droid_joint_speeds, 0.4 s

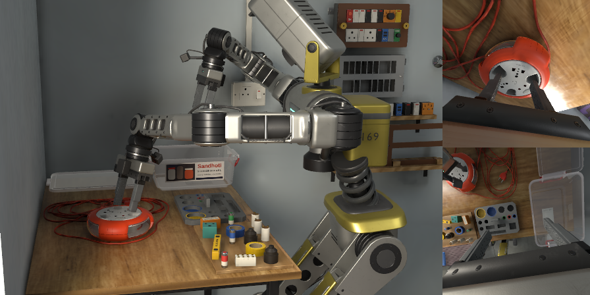R joints 126 74 -90 128 109 -100 47, 335 -269 281, 25 5 -97, 17 -98 0, 110. L joints 91 1 -101 63 -103 84 -80, 554 6 74, 25 18 -95, -59 81 0, 60. Torso joints 311. Base. Camera 474 1605 594, -10 -97 -23, -99 10 1

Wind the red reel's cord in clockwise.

[0.00, 0.00, 0.00, 0.00, 0.00, 0.00, 0.00, 0.00, -0.04, -0.04, -0.02, -0.06, -0.01, -0.01, -0.01, 0.45, 0.000, 0.000, 0.000, 0.000]
